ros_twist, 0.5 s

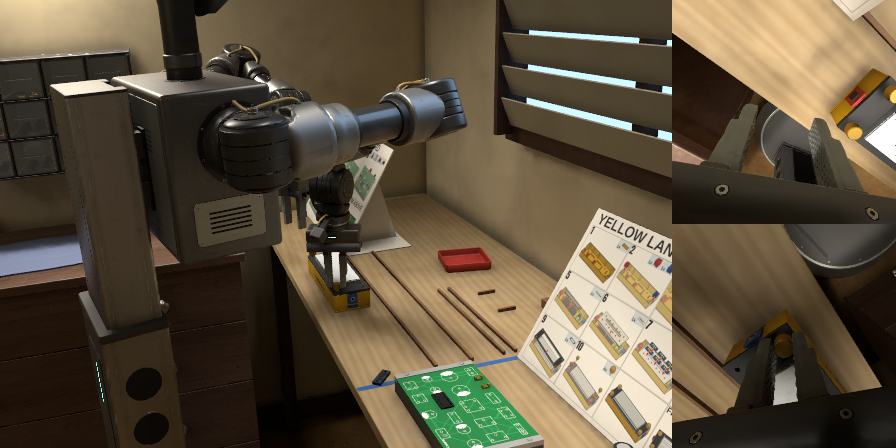R 320 2 839, 0 0 -100, -81 59 0, 16. L 369 303 880, 0 0 -100, 21 -98 0, 47. Base. Camera -287 -1177 1415, 44 84 -32, 88 -48 -6

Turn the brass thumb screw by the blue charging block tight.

right_twist: {linear: {x: -0.001, y: 0.000, z: 0.000}, angular: {x: 0.00, y: 0.00, z: -0.01}}
right_gripper: {position: 0.031}
left_twist: {linear: {x: 0.000, y: 0.000, z: 0.000}, angular: {x: 0.00, y: 0.00, z: 0.00}}
left_gripper: {position: 0.047}
cmd_vel: {linear: {x: 0.000, y: 0.000}, angular: {z: 0.000}}
